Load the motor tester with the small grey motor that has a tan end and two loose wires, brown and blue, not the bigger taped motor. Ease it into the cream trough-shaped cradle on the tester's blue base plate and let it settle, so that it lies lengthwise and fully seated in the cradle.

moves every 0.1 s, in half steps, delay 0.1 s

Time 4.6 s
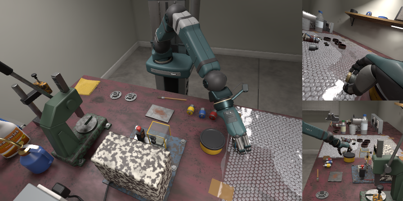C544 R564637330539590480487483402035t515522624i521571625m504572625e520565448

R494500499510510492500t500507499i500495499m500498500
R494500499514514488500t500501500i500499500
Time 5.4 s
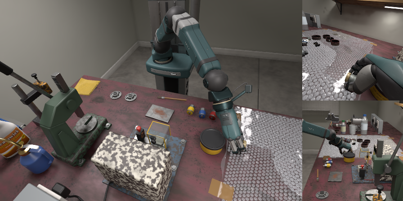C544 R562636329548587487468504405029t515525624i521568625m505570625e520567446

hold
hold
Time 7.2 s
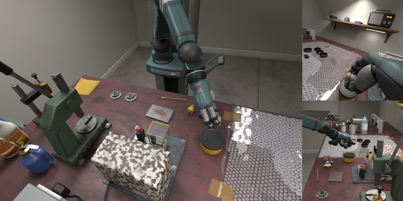C544 R535611342540584464467476409024t515528624i521567625m504567624e507547472

R400484548468506518500
R397492541473508519500
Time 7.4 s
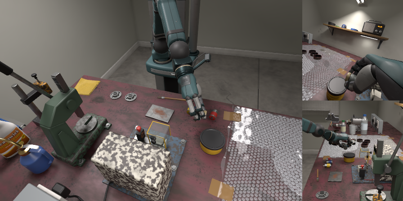C544 R525609347534581453468463413024t515528624i521567625m504567624e504544480

R398500535476512516500
R410506526484512511500
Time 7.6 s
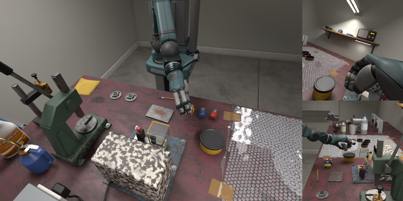C544 R514608351527578444468452418024t515528624i521567625m504567624e502542484

R430508517490510508500
R458506508494506506500
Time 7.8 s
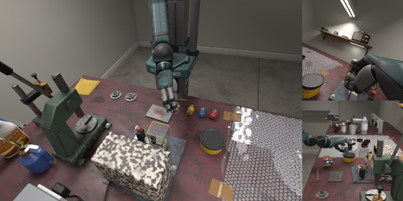C544 R505608353522576439467447422024t515528624i521567625m504567624e501542485

hold
R496500500
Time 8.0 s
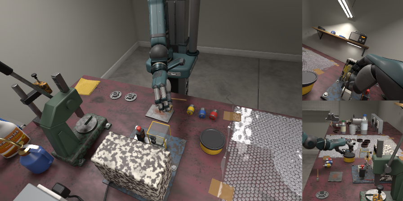C544 R501609354520575437466445424024t515528624i521567625m504567624e501542485

hold
hold
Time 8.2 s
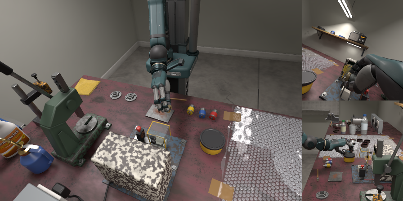C544 R501609354519575437466445424024t515528624i521567625m504567624e501542485

hold
R494518490
R492538479503502499500
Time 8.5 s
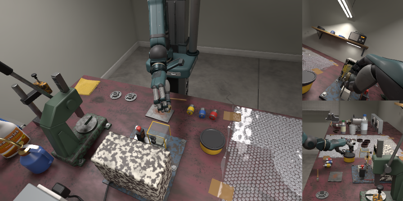C544 R501609354519575437466445424024t516528624i521567625m504567624e501542484

R490548471
R488544472501502498500t501517495
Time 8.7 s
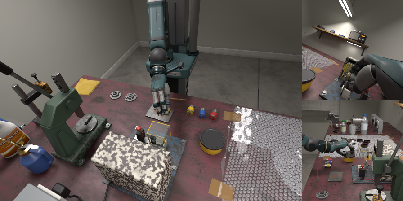C544 R500614351519576438465446423024t516528624i521567625m504567624e501544479

R485538470500502500500
R484532468500502500500
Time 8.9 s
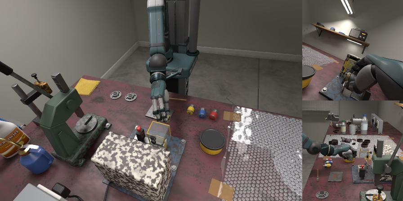C544 R499619348519576438465446424024t515528624i521567625m504567624e500546474

R484526468500502500500
R485520470500502500500
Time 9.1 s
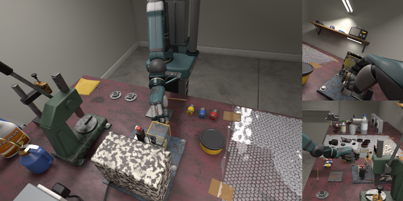C544 R497622344518576438464446424024t515528624i521567625m504567624e499548470

R487516474500502500500
R490516478
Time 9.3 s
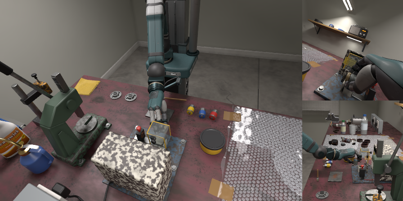C544 R496624341518576438463446424024t515528624i521567625m504567624e499549467

R491514483
R493514489
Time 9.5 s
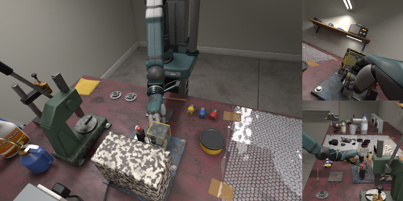C544 R495626339518576438463446424024t515528624i521567625m504567624e498551464

R494510490
R495508492
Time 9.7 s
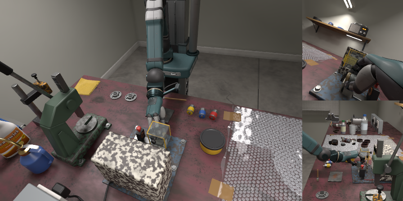C544 R494627337517576437463446424024t515528624i521567625m504567624e498552463

R496506495500500500500
hold
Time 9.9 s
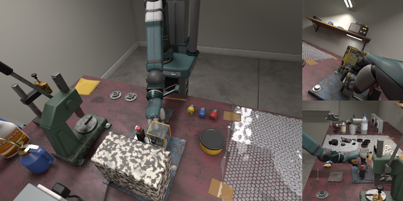C544 R494628337517576437463446424024t515528624i521567625m504567624e498552462

hold
hold
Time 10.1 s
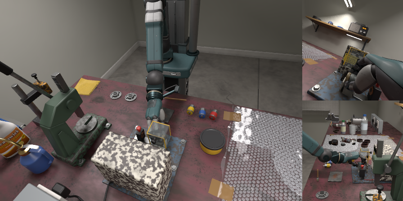C544 R494628336517576437463446424024t515528624i521567625m504567624e498552462

Rt501508498i500493498m500498500
Rt501500500i500499500m500499500
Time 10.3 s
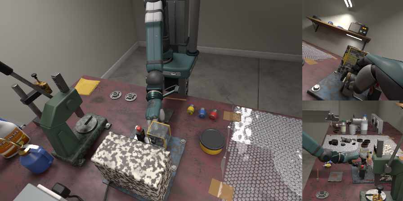C544 R494628336517576437463446424024t515528624i521567625m504567625e498552462

Rt500498500i500502500m500502500
Rt500496500i500504500m500504500
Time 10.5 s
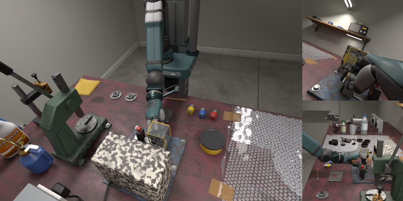C544 R494628336517576437463446424026t515527624i521568625m504568625e498552462

Rt500492500i500507500m500508500
Ri500507500m500508500
